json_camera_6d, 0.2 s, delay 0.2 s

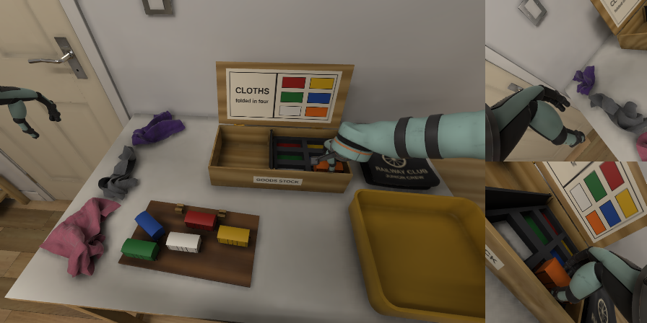R 248 10 652, 15 69 71, 6 -72 69, 30, tips 13 17 105, 17 60 105, 3 60 106. L -461 -85 527, 1 69 73, -16 72 -68, 50, tips 13 -8 105, 18 -70 106, 4 -70 105. Base. Head 5 38. Camera 563, -1 -68 -73
{"right": {"position": [0.248, 0.010, 0.652], "rotation": [-0.987, 0.059, 0.151, 0.062, -0.725, 0.686], "gripper": 0.030, "thumb": [0.013, 0.017, 0.105], "index": [0.017, 0.060, 0.105], "middle": [0.003, 0.060, 0.106]}, "left": {"position": [-0.461, -0.085, 0.527], "rotation": [0.988, 0.105, -0.117, -0.156, 0.720, -0.676], "gripper": 0.050, "thumb": [0.013, -0.008, 0.105], "index": [0.018, -0.070, 0.106], "middle": [0.004, -0.070, 0.105]}, "base": [0.000, 0.000, 0.000], "head": [0.088, 0.664]}

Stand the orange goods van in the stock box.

{"right": {"position": [0.249, 0.009, 0.653], "rotation": [-0.987, 0.058, 0.151, 0.062, -0.725, 0.686], "gripper": 0.037, "thumb": [0.013, 0.015, 0.105], "index": [0.017, 0.063, 0.105], "middle": [0.003, 0.064, 0.106]}, "left": {"position": [-0.461, -0.085, 0.527], "rotation": [0.988, 0.105, -0.117, -0.156, 0.720, -0.677], "gripper": 0.050, "thumb": [0.013, -0.008, 0.105], "index": [0.018, -0.070, 0.106], "middle": [0.004, -0.070, 0.105]}, "base": [0.000, 0.000, 0.000], "head": [0.088, 0.664]}
